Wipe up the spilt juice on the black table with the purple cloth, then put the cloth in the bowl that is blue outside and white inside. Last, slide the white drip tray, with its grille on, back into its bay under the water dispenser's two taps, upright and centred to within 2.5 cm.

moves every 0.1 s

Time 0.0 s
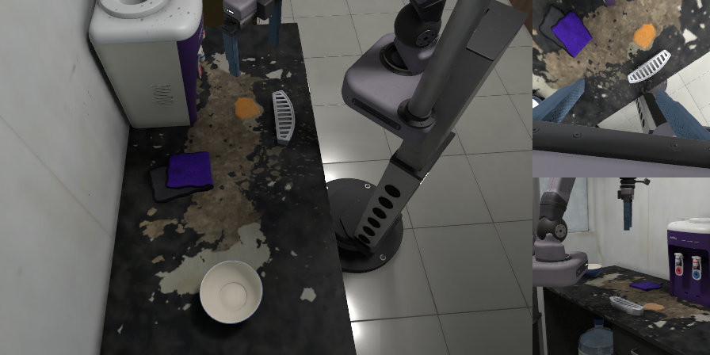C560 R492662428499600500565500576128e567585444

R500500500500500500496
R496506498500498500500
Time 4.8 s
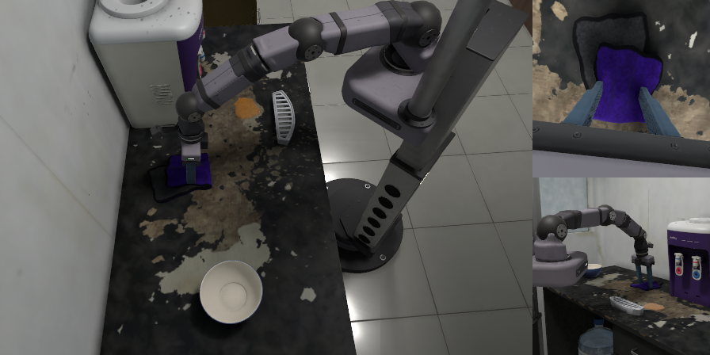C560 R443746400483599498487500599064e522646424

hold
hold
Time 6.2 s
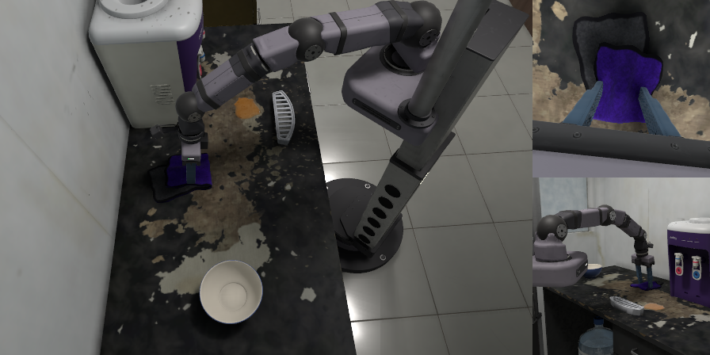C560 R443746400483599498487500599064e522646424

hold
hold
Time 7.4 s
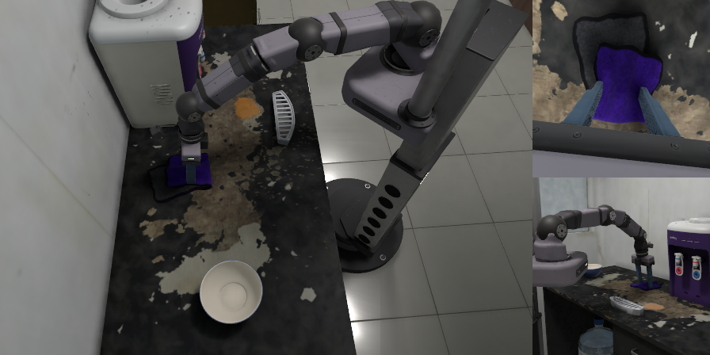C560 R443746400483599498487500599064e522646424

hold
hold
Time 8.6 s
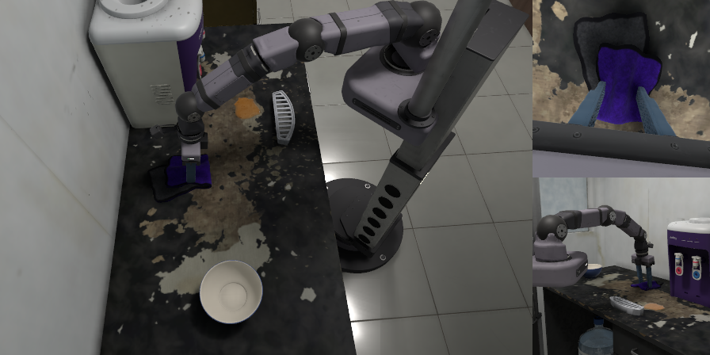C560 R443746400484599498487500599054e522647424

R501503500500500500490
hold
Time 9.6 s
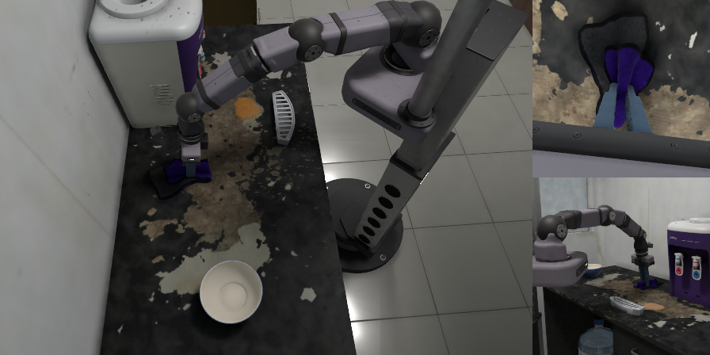C560 R443746399483599498487500599016e522647424

R501503501500500499492
R501503500500500499492
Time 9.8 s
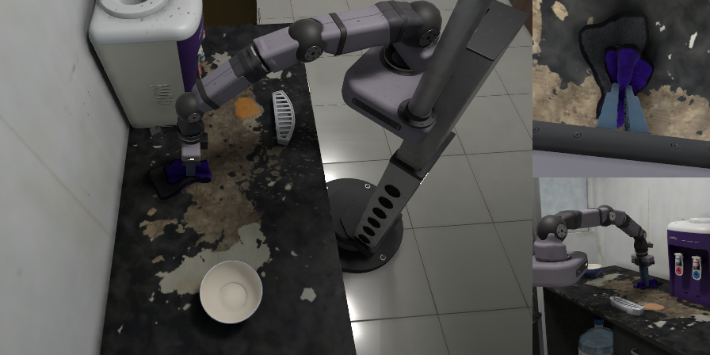C560 R443746399484599498487500599010e522647424

R501504501500500499495
R501504501500500500495
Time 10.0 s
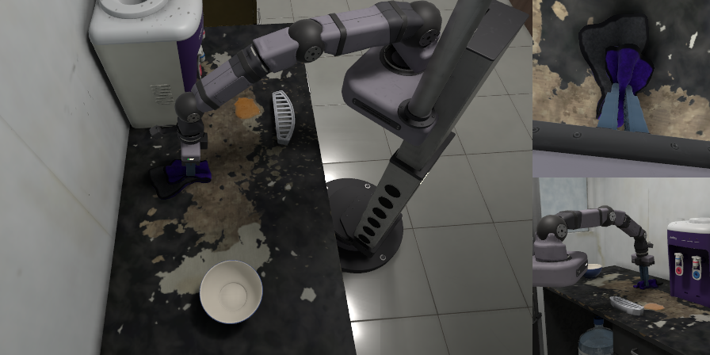C560 R443746399484599498487500599009e522647424

R501504501500500500495
R502496501500500499500
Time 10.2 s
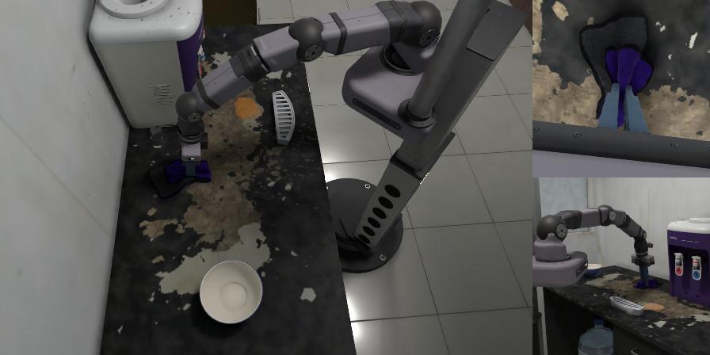C560 R444746399483599498487500599009e522646424

R503483503500501498500
R507468507500501498500
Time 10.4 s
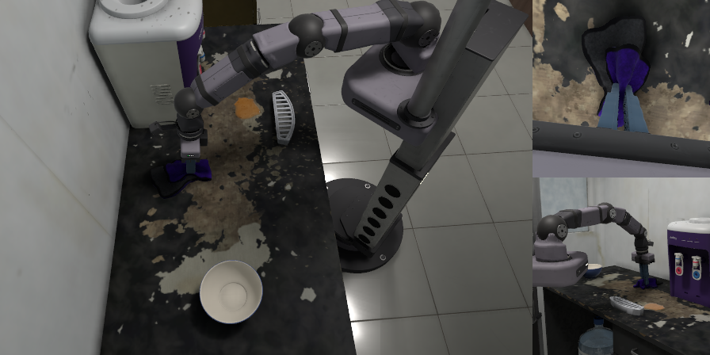C560 R444741400485599498488500599009e522644425

R513455512500501497500
R522459521501501496500
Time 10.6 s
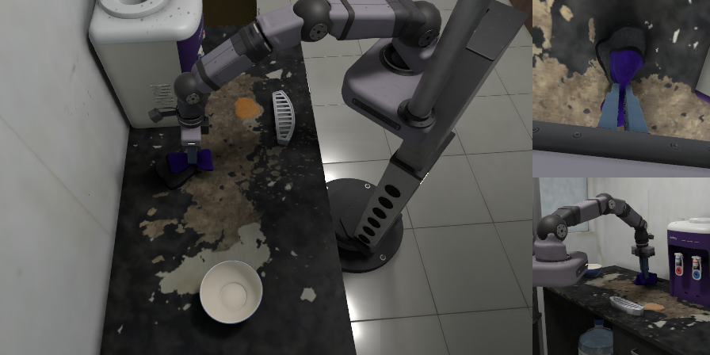C560 R447731403486599498488500599009e524634426

R531472530501501496500
R537486537501501496500
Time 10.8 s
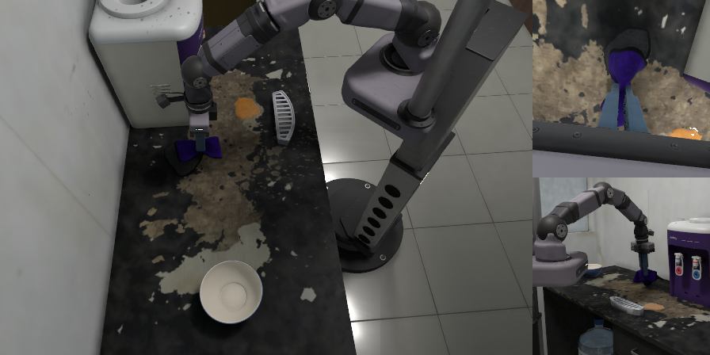C560 R455726411489599499489500599009e527623429

R539494539500501496500
R539499540500501497500
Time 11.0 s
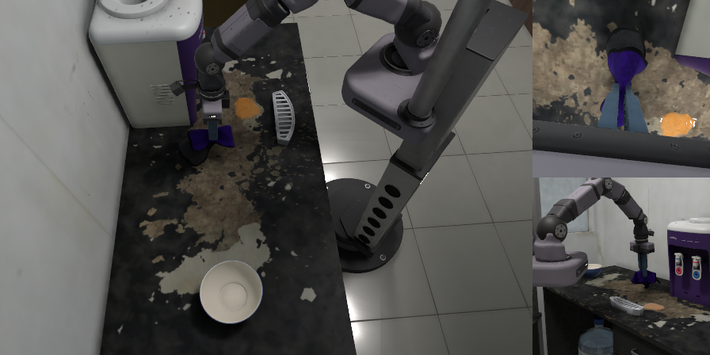C560 R463726419491600498489501599009e531614434

R539500539501501497500
R540501539501501496500
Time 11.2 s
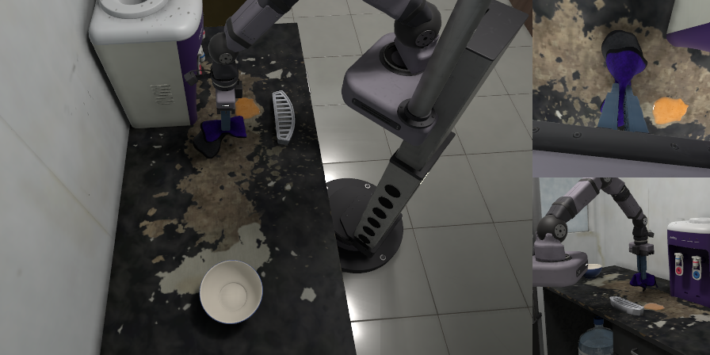C560 R472726428493600499490500599009e535608438

R540501539501501496500
R536510536501501496500
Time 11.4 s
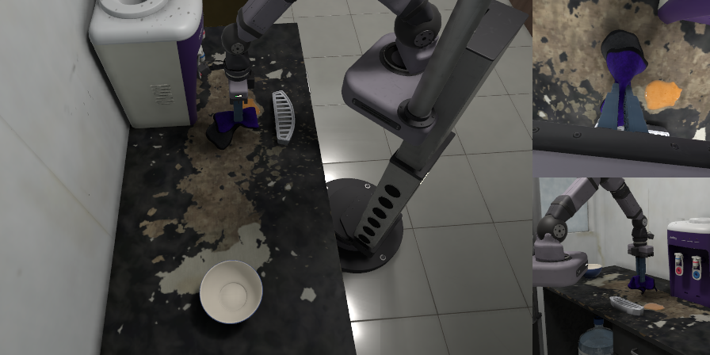C560 R481726436495600499490500600009e538603442

R531524530501501496500
R521535520501501497500
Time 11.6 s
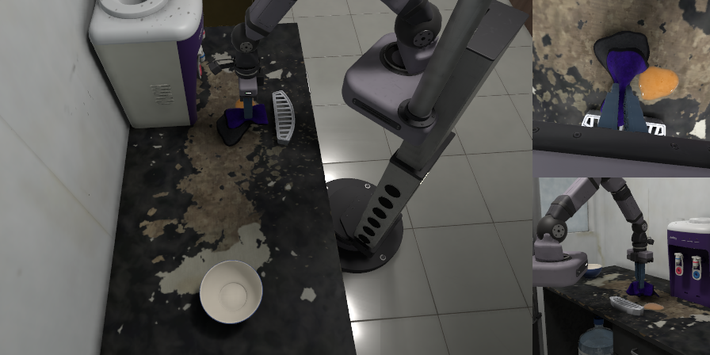C560 R487733442498600500491500600009e539603445

R511541511501501498500
R505536505500501498500
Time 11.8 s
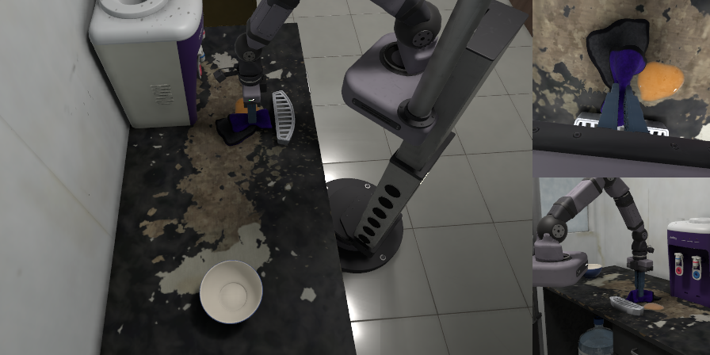C560 R489742444500600500491500600009e535607446

R501526502
R499514500
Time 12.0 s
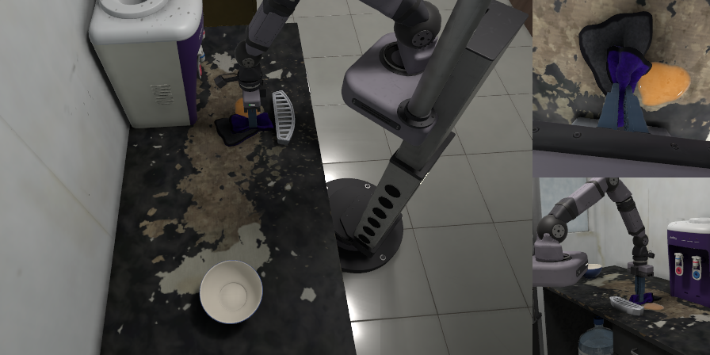C560 R489746444500600500492500600009e531611446

hold
R501504500
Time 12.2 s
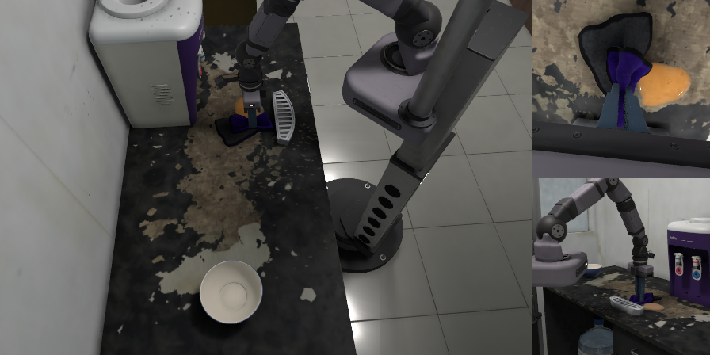C560 R489746444500600500492500600009e531611446

hold
hold
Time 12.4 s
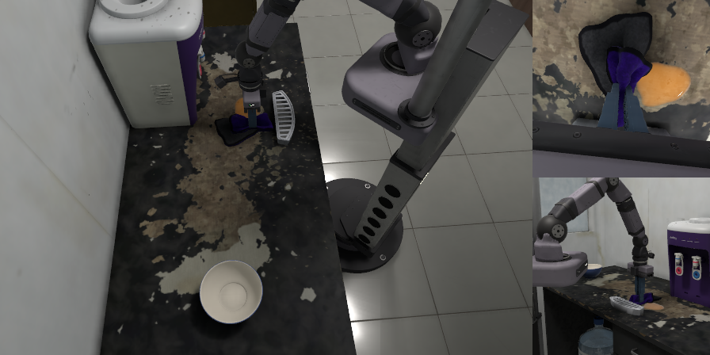C560 R489746444500600500492500600009e531611446

R500504506
R499504515
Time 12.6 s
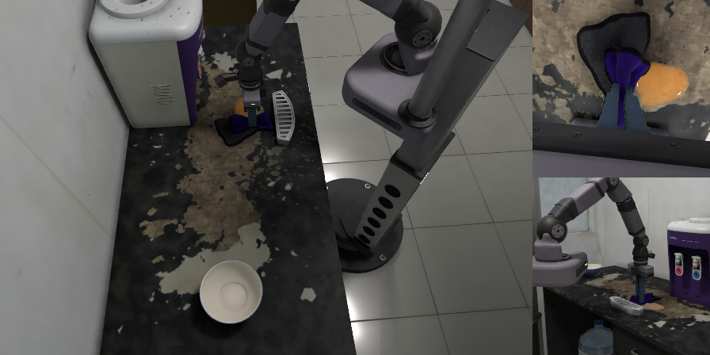C560 R488746446500600499491501600009e531611447

R499503526
R498503534
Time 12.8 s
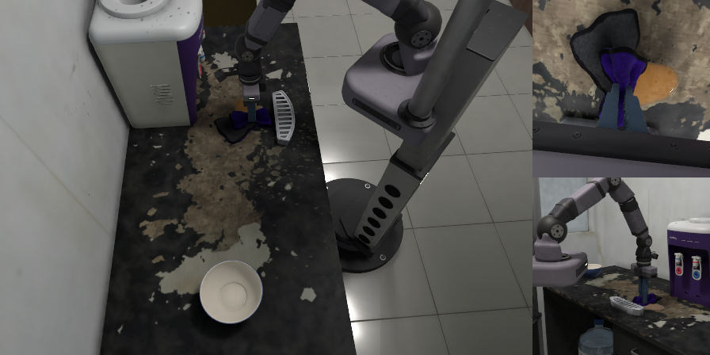C560 R488746452500600499492501600009e531611450

R498503538
R498503540
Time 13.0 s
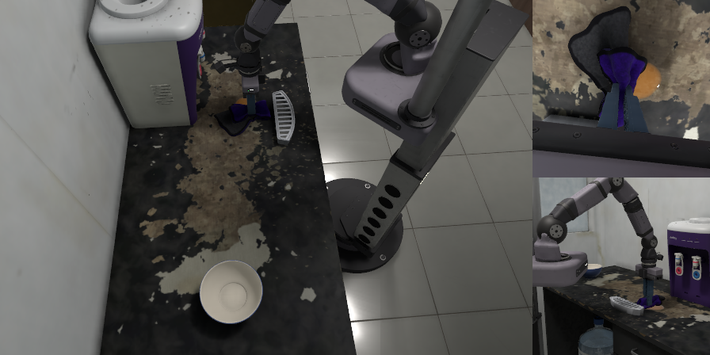C560 R487746460500600499491501600009e531612455

R497503540
R497503539
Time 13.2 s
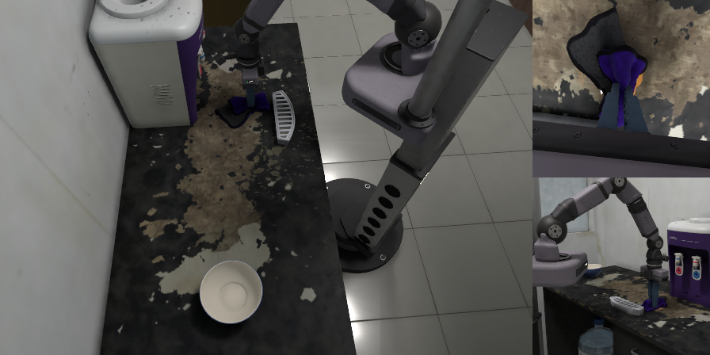C560 R487746468500600499492501600009e531613459

R496503535
R494503529
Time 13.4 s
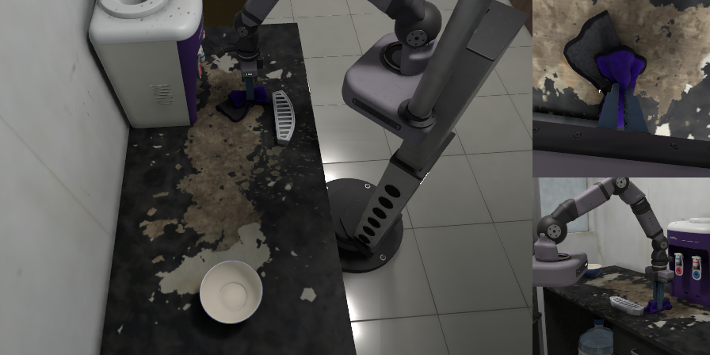C560 R486746475500600499492501600009e531614463

R494503512
R495503490
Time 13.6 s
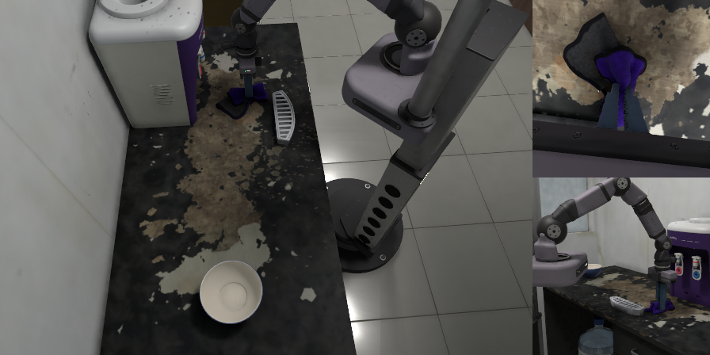C560 R485746476500600499492501600009e531615465

R497503472
R501503460
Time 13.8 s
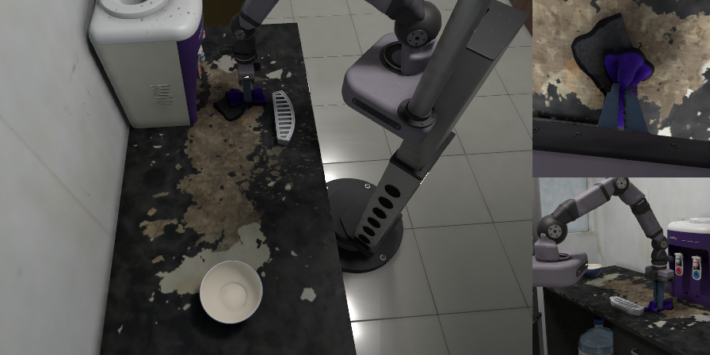C560 R484746470500600500492500600009e530615462

R504503454
R505503453
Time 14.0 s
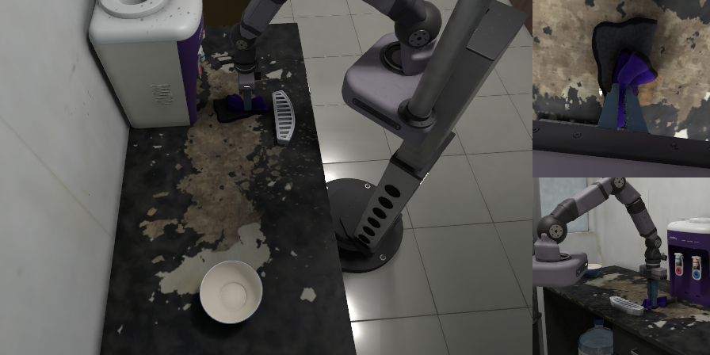C560 R485746460500600501492499600009e530614456

R503503458
R500503464
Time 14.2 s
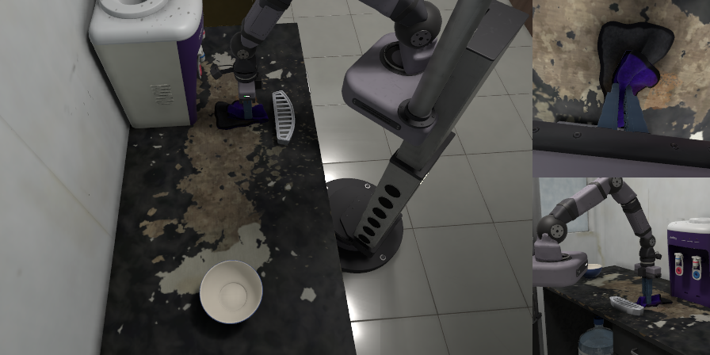C560 R485746452500600501492499600009e530613451

R497503483
R494503509
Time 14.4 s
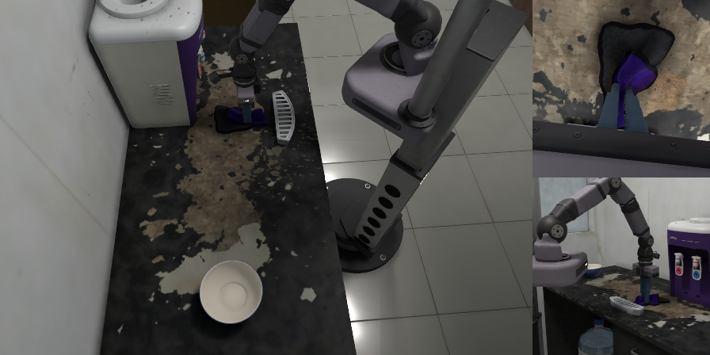C560 R484746450500600500491500600009e530614449

R493502531
R494502544
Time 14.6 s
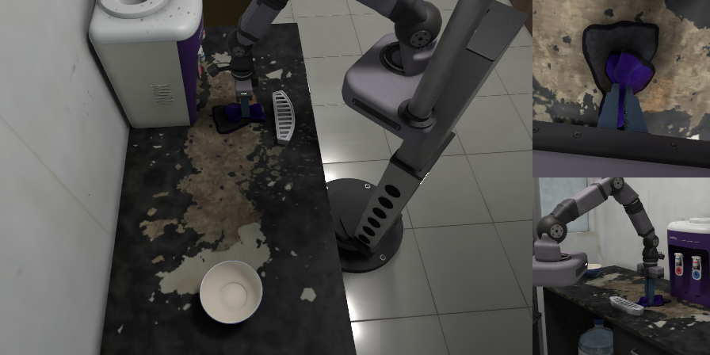C560 R483746457500600499492501600009e529614453

R495503549
R496503551
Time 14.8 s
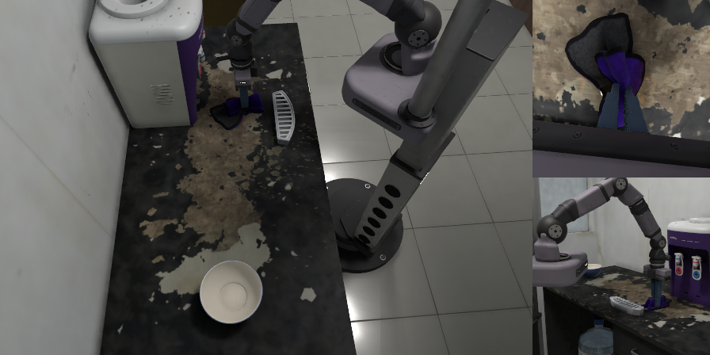C560 R481746468500600499492501600009e529616459

R495502547
R493502540
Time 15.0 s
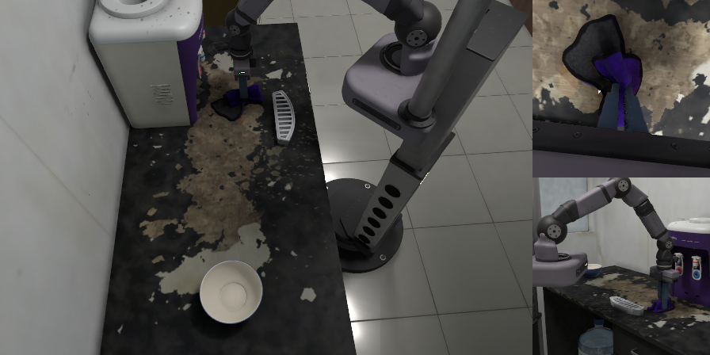C560 R480746477500600499492501600009e529617464

R493503519
R495502494
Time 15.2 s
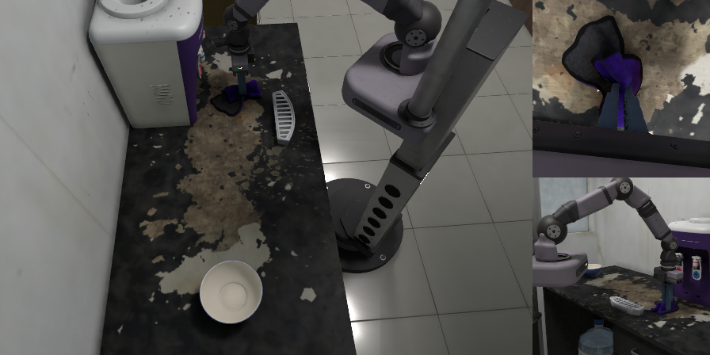C560 R479746480501600499492501600009e529619467

R497502475
R500503463
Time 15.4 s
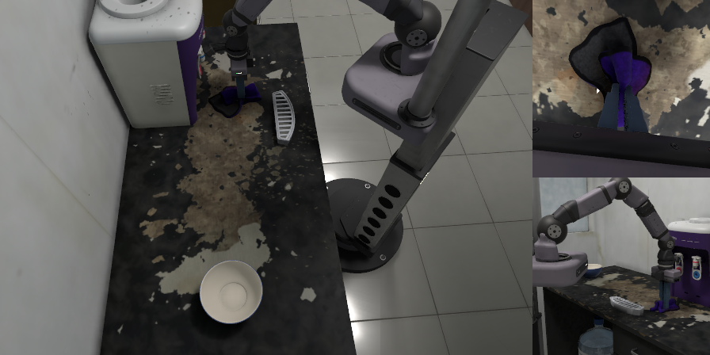C560 R479746474500600500492500600009e528618464

R503502456
R505502454
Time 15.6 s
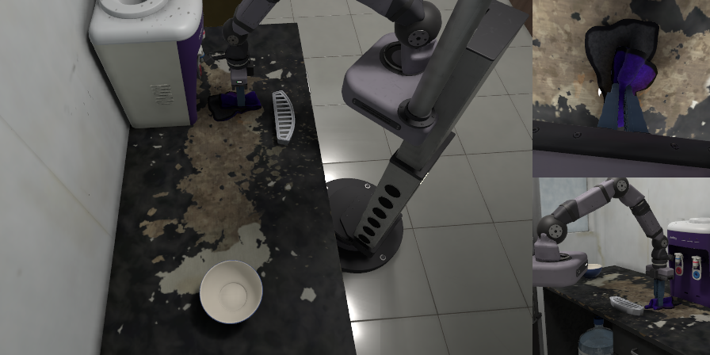C560 R479746464500600501492499600009e528617459

R505503454
R505503456
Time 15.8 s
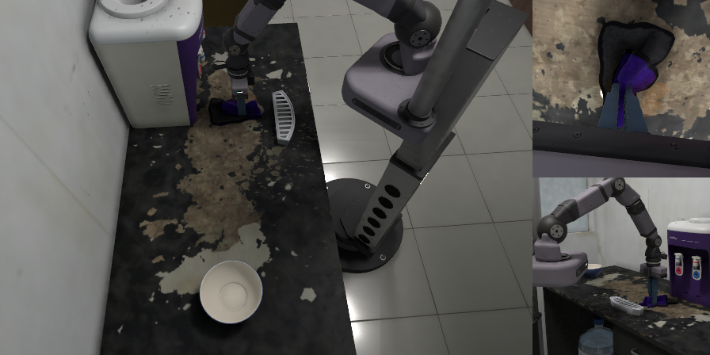C560 R480746455500600501492499600009e528616453

R504502460
R504503467
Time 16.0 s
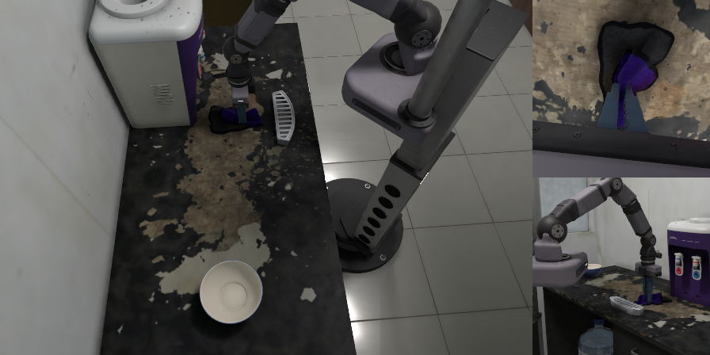C560 R481746447500600501492499600009e528615449

R503503477
R502502489
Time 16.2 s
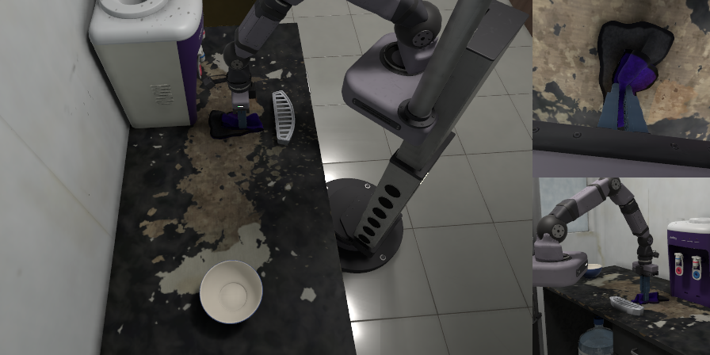C560 R481746444500600500492500600009e529615446

hold
hold
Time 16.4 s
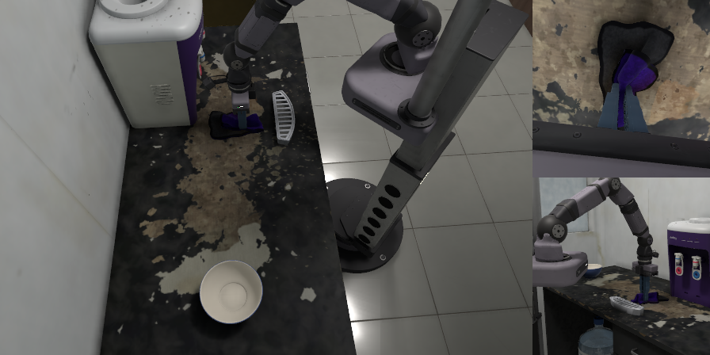C560 R481746443500600500492500600009e529615446

R501501498
R501490496
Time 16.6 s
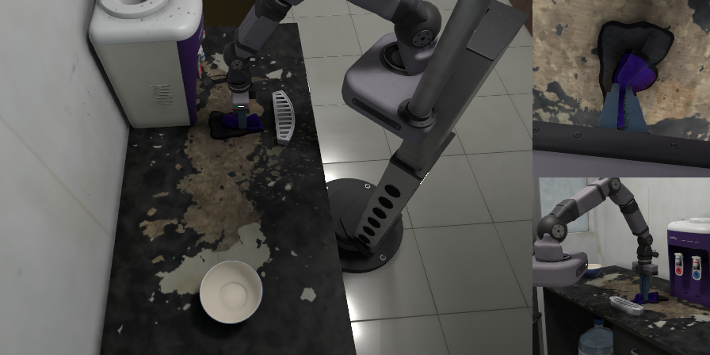C560 R481746443500600500492500600009e529615446

R501477493
R501462489
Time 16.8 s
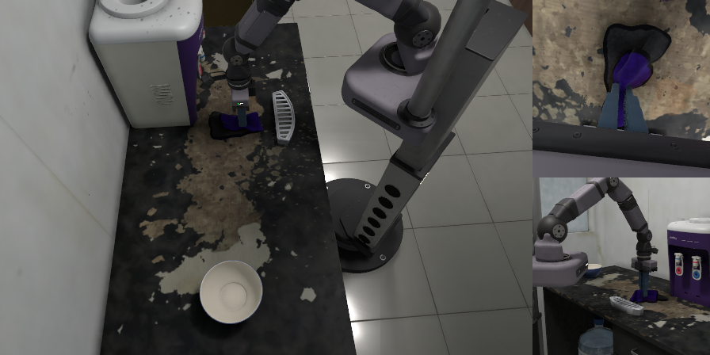C560 R481739441500600500492500600009e531612445

R502453484500501500500
R502455474499503500500
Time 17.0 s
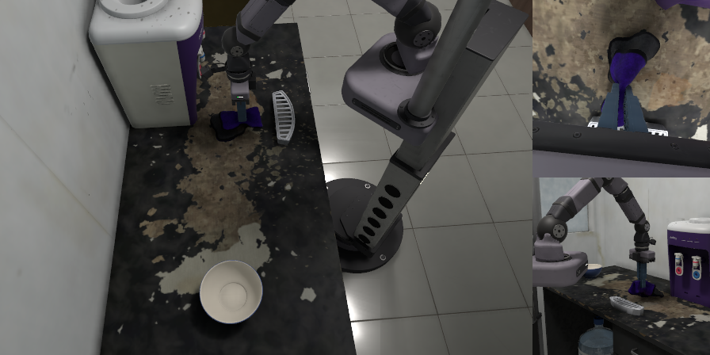C560 R481729437499600500493500600009e536606444

R502463463497505501500
R502477454495506501500
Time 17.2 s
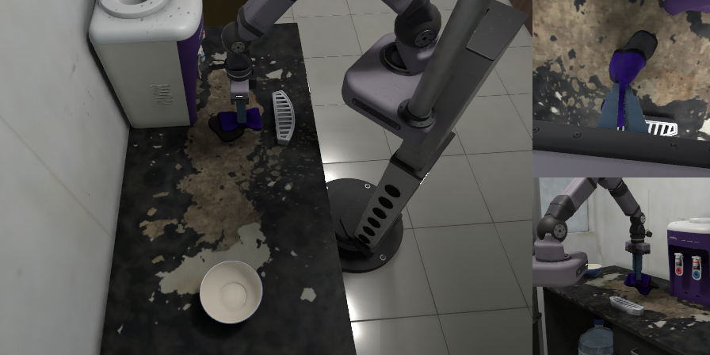C560 R482721428498600497496503600009e540602441

R503486448493508501500
R502492445493509502500
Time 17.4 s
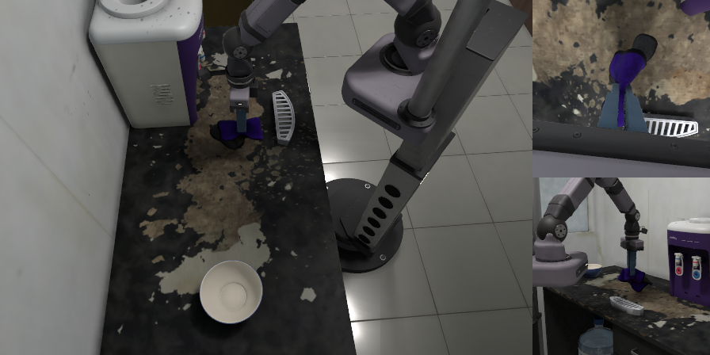C560 R482719416497600493502507600009e542600437

R502493445493509502500
R502494445493508502500
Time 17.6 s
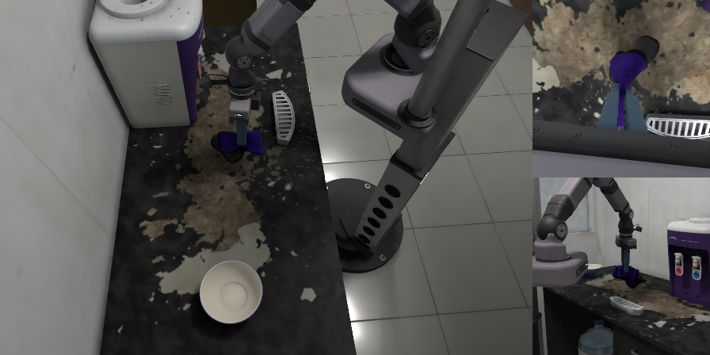C560 R483718404495599489509512599009e544600433

R502494445493508502500
R502494445493508502500
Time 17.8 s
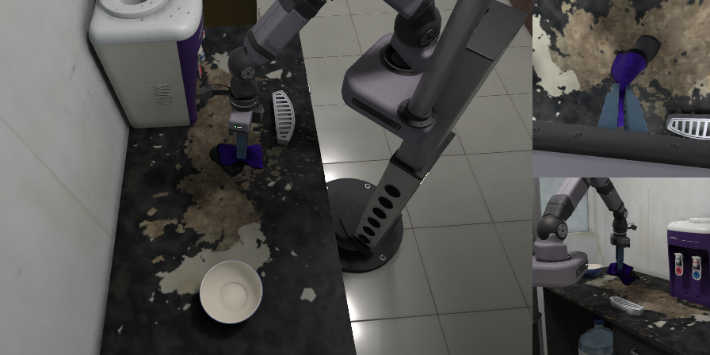C560 R483716392492599485514516598009e545601429

R502494446493508502500
R502494445493509502500
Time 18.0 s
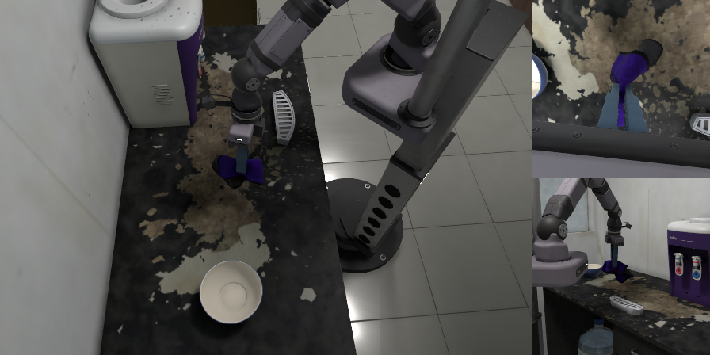C560 R484715380490598481520521596009e546601425

R503494446493509502500
R502494446493508502500
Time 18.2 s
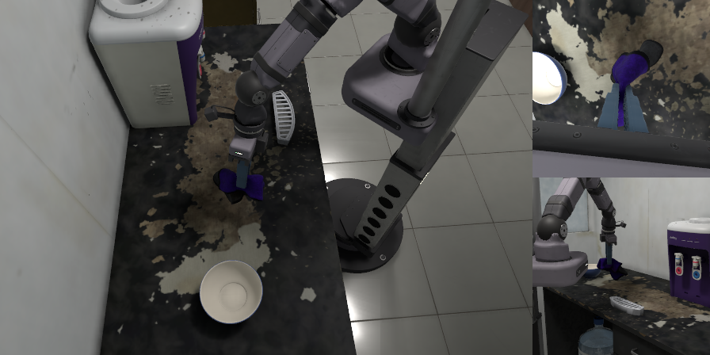C560 R484714368487596477525526593009e547602421

R502494446493508502500
R502495446493508502500
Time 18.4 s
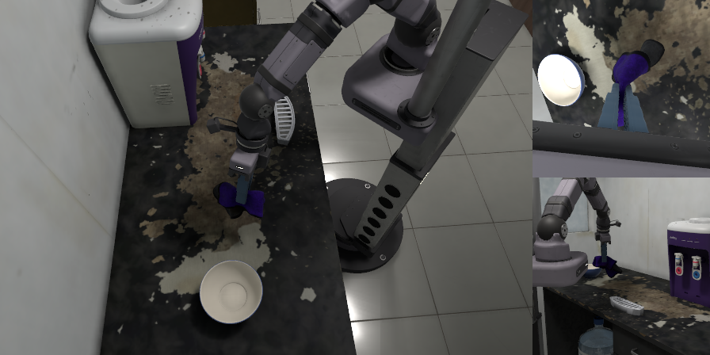C560 R485713356484595473530530590009e548604416

R502496445493509502500
R502497445493509502500
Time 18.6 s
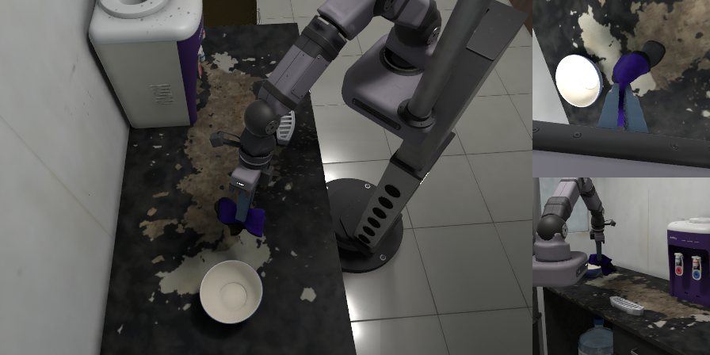C560 R485712344481594470536535587009e548607411

R502497445493508503500
R502498445493508503500
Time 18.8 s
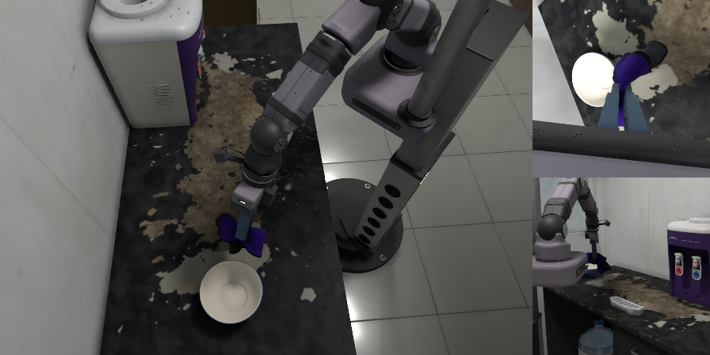C560 R486711332477592467540539583009e549611406

R501498446493509502500
R501499446493509502500
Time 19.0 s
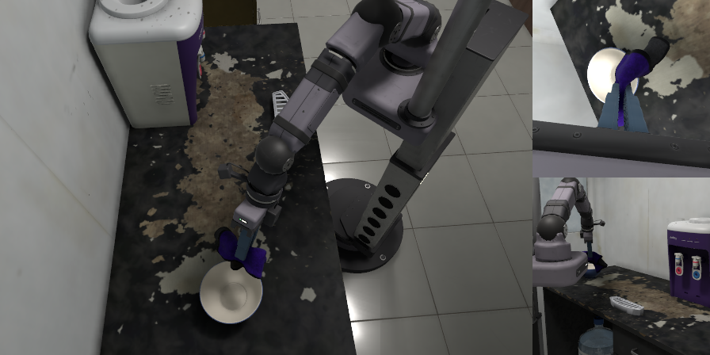C560 R486711320474590465545543578009e550616401

R501500448493508503500
R501500457494507503500
